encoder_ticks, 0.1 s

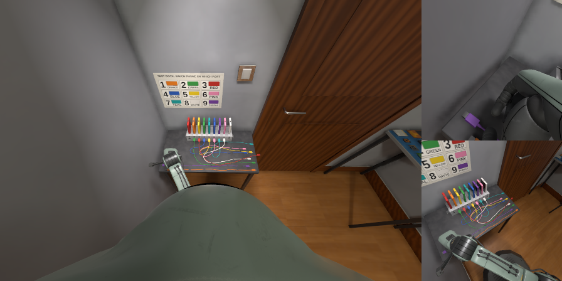R joints -30 1 106 0 -71 25, 502 286 816, -11 22 -97, 98 19 -7, 11, tips 22 35 129, 23 78 131, 8 52 89, -13 48 80. Torso joints 674. Base. Camera 102 2 1644, 58 1 -82, 2 -100 0
1703,2057,3249,2045,1243,2329,11,22,35,129,23,78,131,8,52,89,-13,48,80,674,0,0,2048

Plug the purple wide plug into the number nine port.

1695,2063,3226,2041,1261,2338,10,22,36,129,23,78,131,8,52,90,-13,48,80,674,0,0,2048
